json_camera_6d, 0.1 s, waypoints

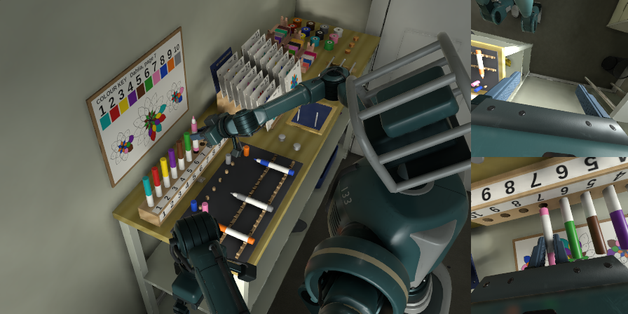R -124 -71 1356, -73 13 67, -47 62 -64, 16. L -61 270 813, 0 71 70, -47 62 -63, 110. Base. Camera 1022, 0 -71 -70
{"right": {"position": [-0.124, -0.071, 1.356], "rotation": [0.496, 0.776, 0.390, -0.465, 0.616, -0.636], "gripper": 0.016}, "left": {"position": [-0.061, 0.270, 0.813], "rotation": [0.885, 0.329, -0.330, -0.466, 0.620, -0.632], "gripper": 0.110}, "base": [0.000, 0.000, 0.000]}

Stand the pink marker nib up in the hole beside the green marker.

{"right": {"position": [-0.125, -0.067, 1.361], "rotation": [0.502, 0.777, 0.381, -0.466, 0.614, -0.637], "gripper": 0.000}, "left": {"position": [-0.061, 0.270, 0.813], "rotation": [0.885, 0.329, -0.330, -0.466, 0.619, -0.632], "gripper": 0.110}, "base": [0.000, 0.000, 0.000]}
